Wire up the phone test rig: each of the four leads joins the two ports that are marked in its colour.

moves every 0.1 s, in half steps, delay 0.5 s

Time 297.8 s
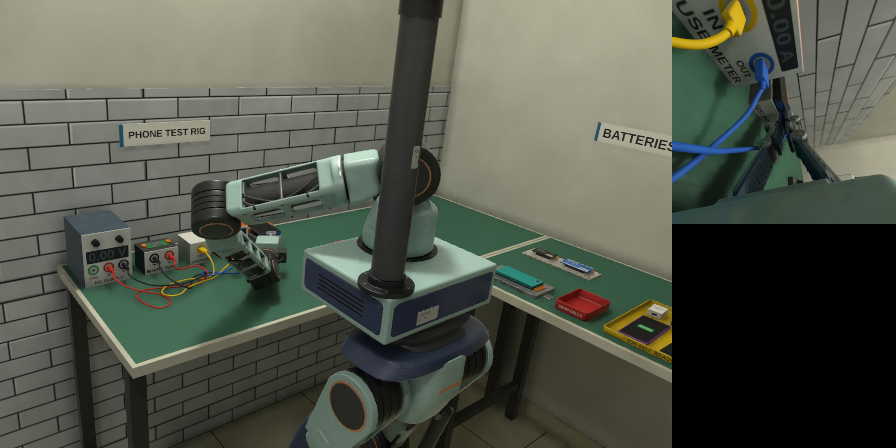C520 R471654627496506600495400506006e456589497

R500500500
hold
hold
hold
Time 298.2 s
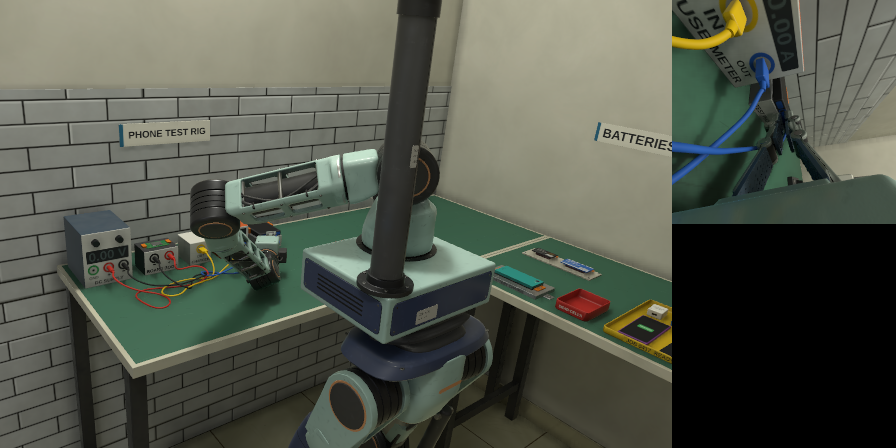C520 R471654627496506600495400506006e456589497

R501500498500500500515
hold
hold
hold
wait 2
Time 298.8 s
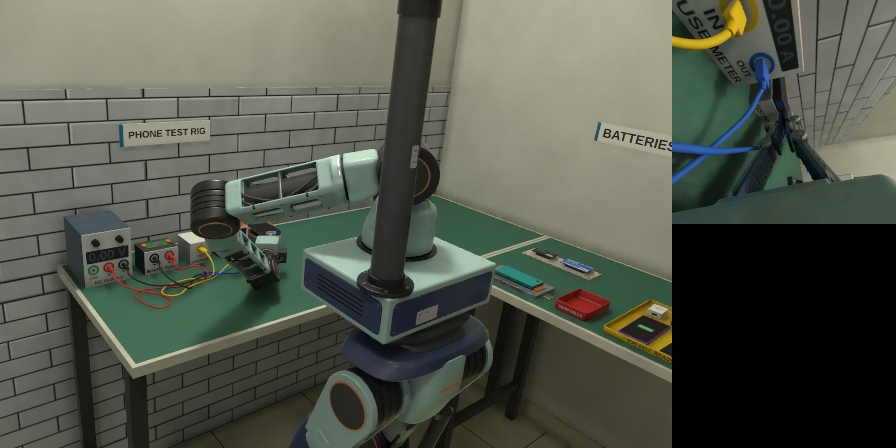C520 R471654627496506600495400506006e456589497

R499496487
R496488458
R492474435499502502500
R493454438495510504500
R497450453490518507500
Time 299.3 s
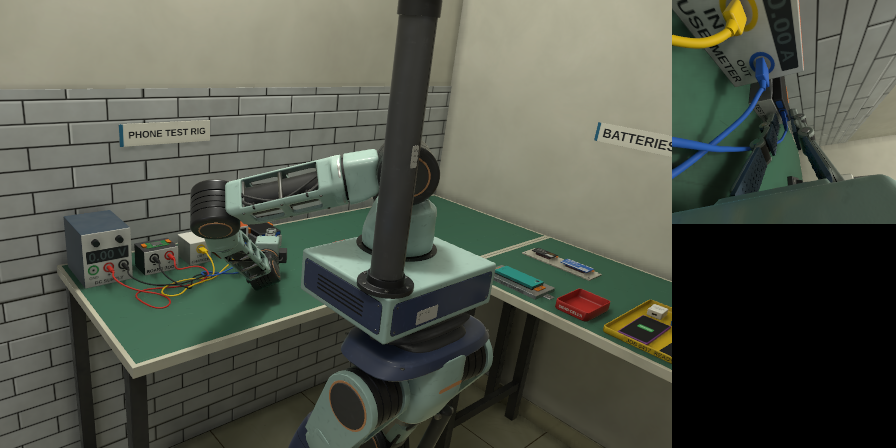C520 R471654627496506600495400506021e456589496

R501462468485524511500
R502476477481526513500
R504484484479526515500
R503486485478526516500
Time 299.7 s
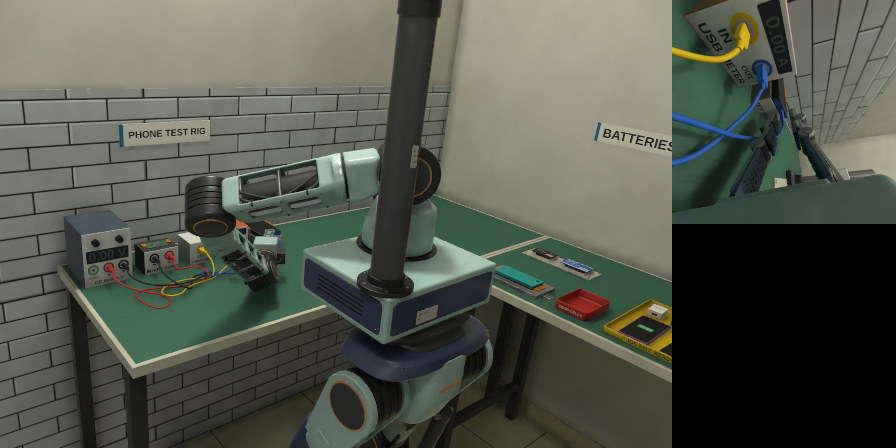C520 R470650617498507600496400507021e453580487

R504486484476524517500
R504486484474522516500
R506486485474520516500
R503488485473518517500
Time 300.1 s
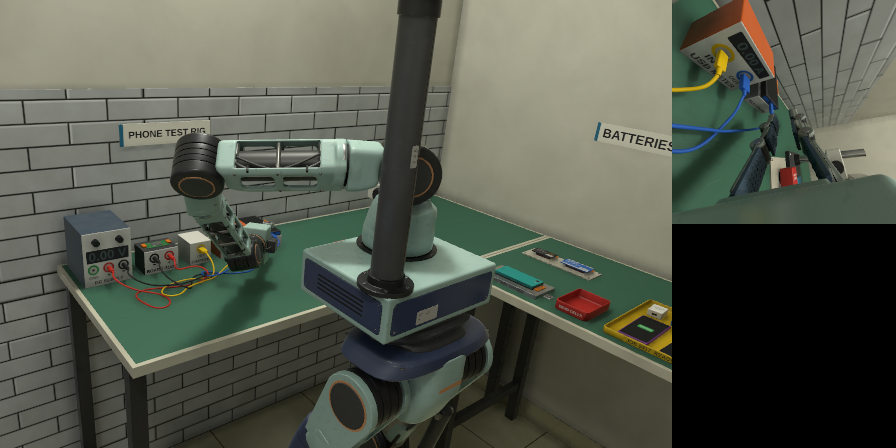C520 R470643610513520597507402519021e451558488

R506488485474516518500
R506486485473516520500
R507486483472514522500
R507486483472514522500
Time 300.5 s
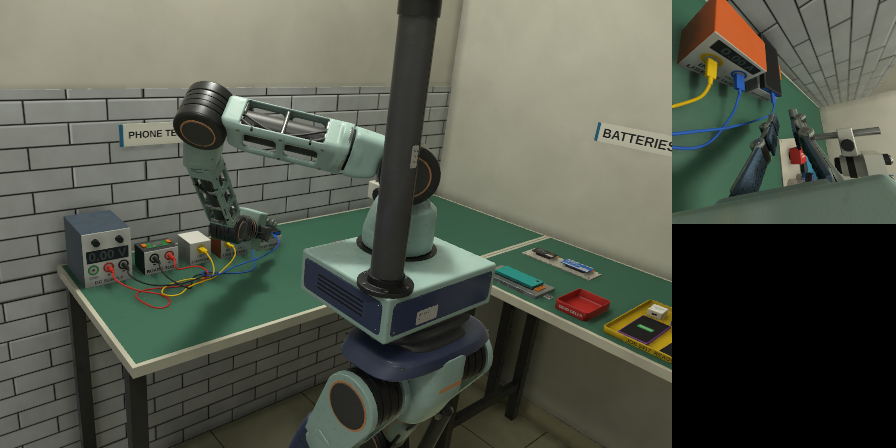C520 R471640606526540588523409534021e455537496

R507486483474512523500
R507486483474510523500
R508486481475510524500
R508486481474510526500
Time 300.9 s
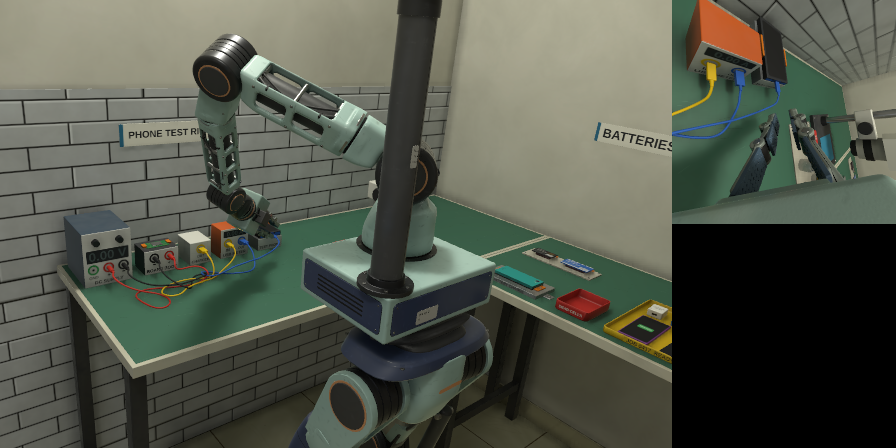C520 R472637603529560574541422548021e464518506

R507486480476510527500
R508486481477510528500
R510486480479508529500
R511486478481508530500
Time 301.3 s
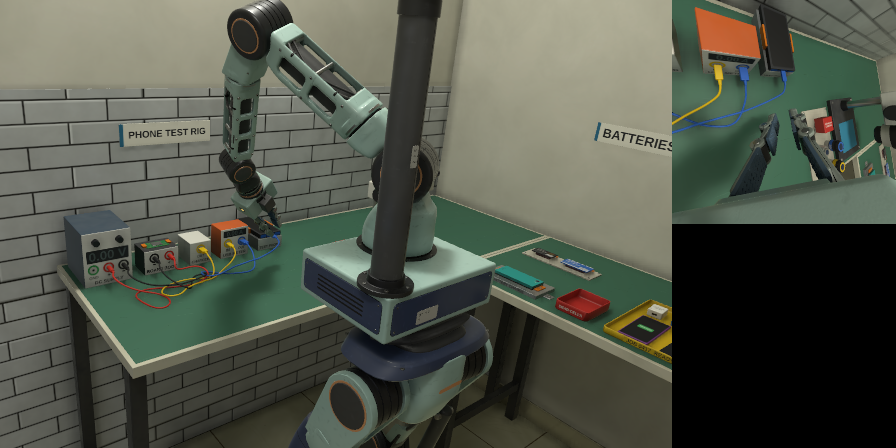C520 R474634599522578558557441557021e479502517

R512488477482510532500
R510486475485510528500
R509488477490508525500
R507490480492508521500
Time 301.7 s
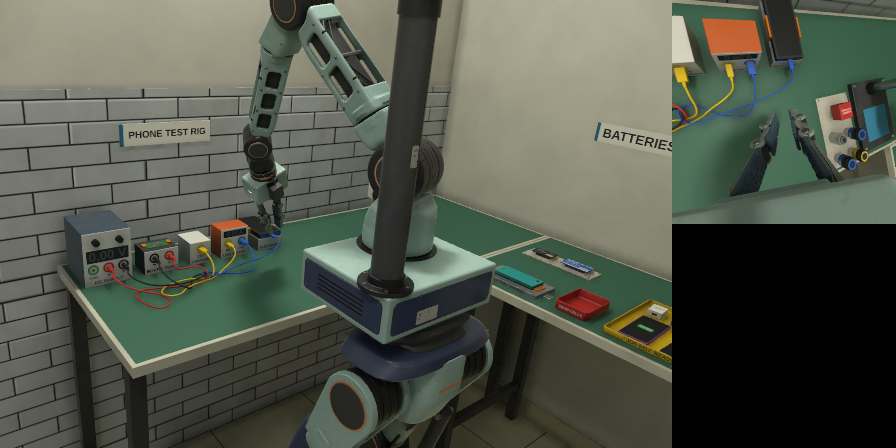C520 R475630594508590542572465561021e497492526

R505494486494506515500
R504496491496504509500
hold
R501500498499500502500
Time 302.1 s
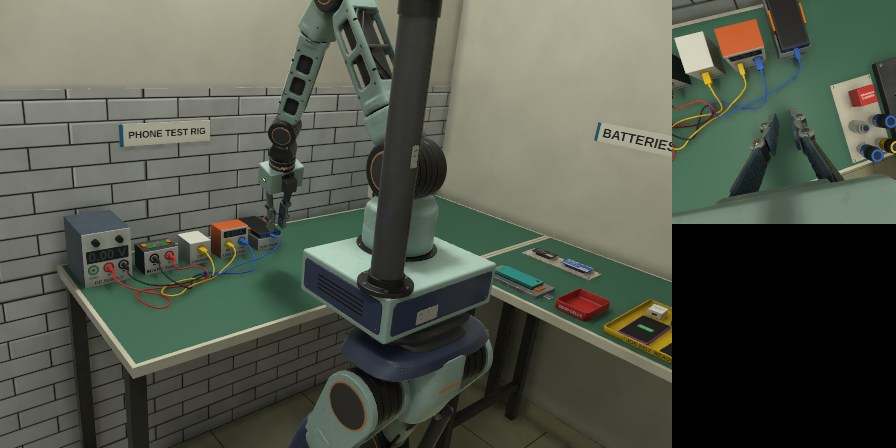C520 R477627589490594532581489558021e513486530

hold
hold
hold
hold
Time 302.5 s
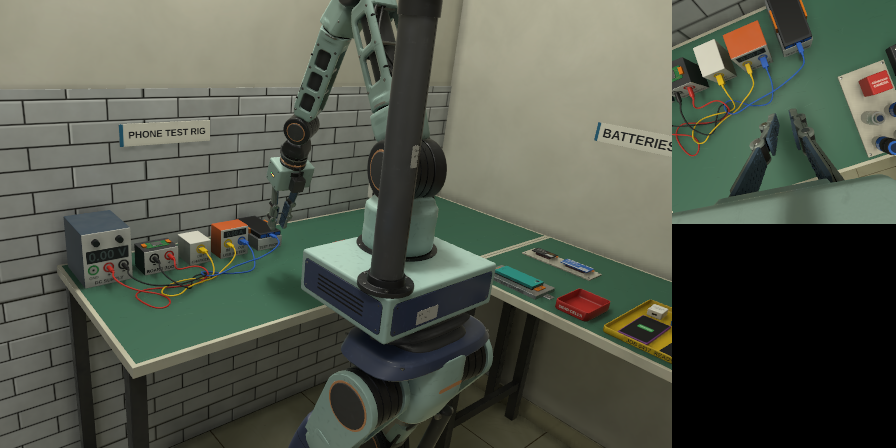C520 R478626586481594529584499555021e519484531

R500500500
hold
hold
hold
